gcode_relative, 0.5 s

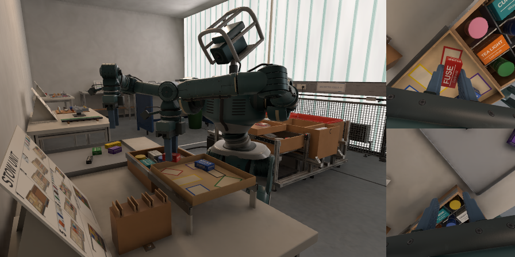R 397 -368 983, -1 0 -100, -84 -54 1, 46. L 459 -48 918, 0 -1 -100, -99 -12 0, 27. Base. Camera 1072 376 1169, -85 -48 -21, -49 87 -1

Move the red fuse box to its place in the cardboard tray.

T2 G91 G1 X1.5 Y-0.1 Z-34.8 A0.0 B0.0 C0.0 S21.2
